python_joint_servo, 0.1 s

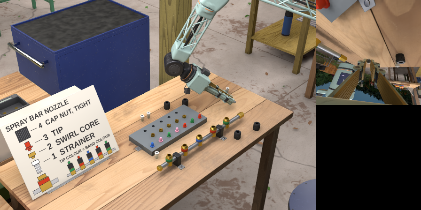R joints 5 67 88 -11 77 -9, 619 -121 59, -78 -12 -61, 18 -98 -4, 16. Torso joints 249. Base. Camera 890 1667 1248, 3 -82 -57, -100 -4 0
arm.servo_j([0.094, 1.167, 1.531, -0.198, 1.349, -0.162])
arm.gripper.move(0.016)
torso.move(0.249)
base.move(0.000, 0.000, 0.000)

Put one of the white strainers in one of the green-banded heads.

arm.servo_j([0.101, 1.072, 1.604, -0.134, 1.281, -0.389])
arm.gripper.move(0.010)
